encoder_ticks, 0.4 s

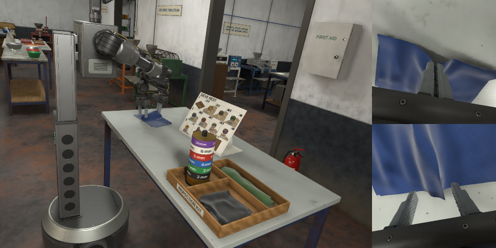R joints 66 -17 -105 71 -73 -24 161, 400 114 48, 9 3 -100, 29 -96 0, 60. L joints 73 16 -102 69 -71 -4 -17, 535 154 58, -10 -4 -99, 33 -94 0, 4. Torso joints 858. Base. Camera -228 -1581 654, 47 81 -34, 88 -46 12
2802,1855,855,2860,1215,1771,3879,60,2878,2225,893,2834,1242,2005,1855,4,858,0,0,2048

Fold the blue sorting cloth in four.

2787,1851,843,2831,1236,1768,3858,60,2879,2225,893,2834,1242,2005,1855,0,858,0,0,2048
